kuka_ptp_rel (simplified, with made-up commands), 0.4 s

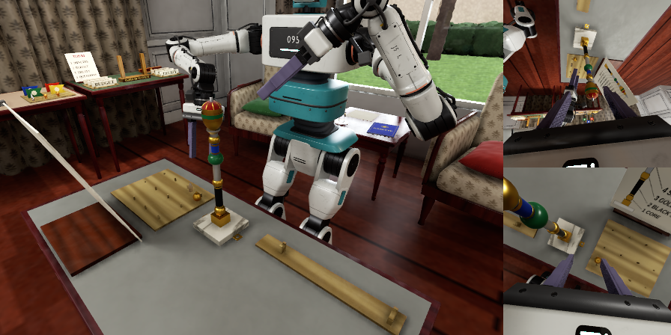R joints 84 39 -96 111 71 -74 -121, 466 -115 197, 23 10 -97, 29 -96 -3, 66. L joints 53 44 -14 116 95 -98 -13, 443 150 451, 25 -68 -69, 94 34 0, 80. Torso joints 362. Camera 966 573 604, -64 -60 -48, -68 73 -1

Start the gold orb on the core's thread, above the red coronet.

R: PTP_REL {A1 -7.86, A2 -3.09, A3 -3.11, A4 -15.53, A5 3.02, A6 2.39, A7 -7.52}
